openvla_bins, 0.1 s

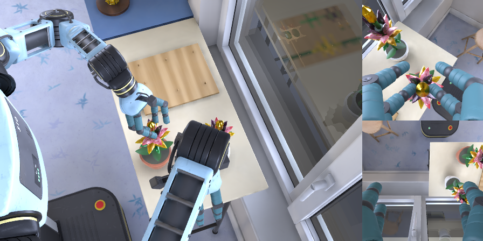R 33 134 830, -1 43 90, -32 -86 40, 112, tips 19 -66 131, 19 66 131, -19 66 131, -19 -66 131. L -69 13 1083, 45 66 60, -60 72 -34, 35, tips 19 25 131, 19 -26 131, -19 -16 130, -19 17 130. Base. Camera 1263, 0 -43 -90

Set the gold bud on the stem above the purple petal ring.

128 128 128 128 128 128 255 128 128 128 128 128 128 128 128 128 128 128 128 128 127 127 128 128 128 82 128 128 128 128 128 128 128 125 129 128 131 129 128 128 128
